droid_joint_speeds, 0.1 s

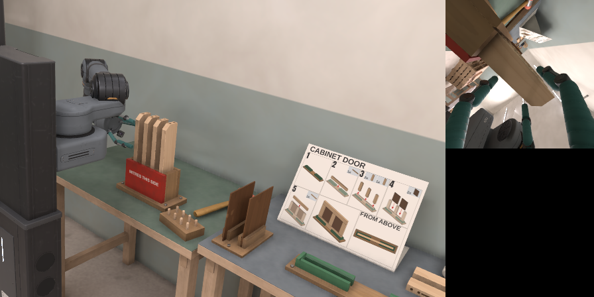R joints -4 -59 83 75 -85 141 114, 411 77 961, 1 -100 -1, 100 1 -1, 100. Torso joints 787. Base. Camera -655 -1073 1503, 77 54 -34, 60 -79 12

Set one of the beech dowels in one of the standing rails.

[0.22, -0.65, -0.34, 0.16, 0.51, -0.18, 0.05, 0.53, 0.000, 0.000, 0.000, 0.00]
